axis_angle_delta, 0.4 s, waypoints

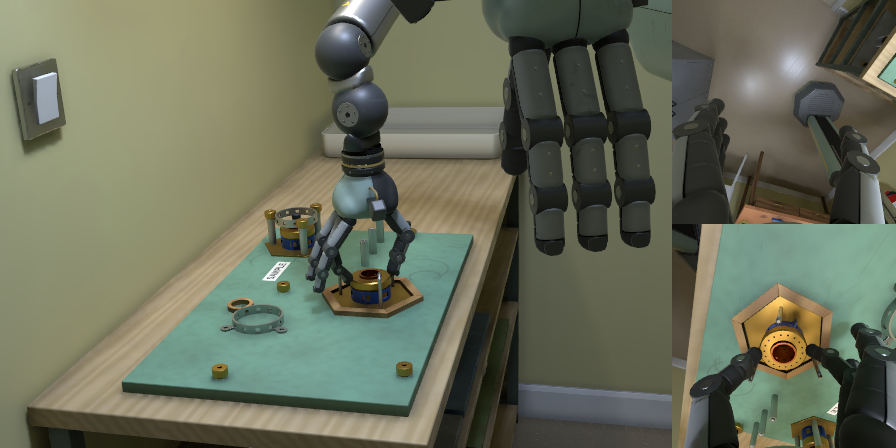R 419 -281 63, -1 -2 -100, 99 16 -1, 50, tips 0 -35 145, 23 80 144, 0 33 146, -23 80 144. L 379 412 382, 0 0 -100, 0 -100 0, 126, tips 0 76 145, 23 -74 147, 0 -74 147, -23 -74 147. Base. Camera 543 924 540, -6 -95 -32, -99 9 -6

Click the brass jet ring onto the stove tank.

right position: -0.1 -0.1 -0.2; gripper: 5.5; thumb: 0.0 -0.3 0.0; index: 0.0 -0.2 0.1; middle: 0.0 0.2 0.0; ring: 0.0 -0.2 0.1
left position: 0.0 0.0 0.0; rotation: 0.08 -0.95 0.32 0.1
base: 0.0 0.0 0.0
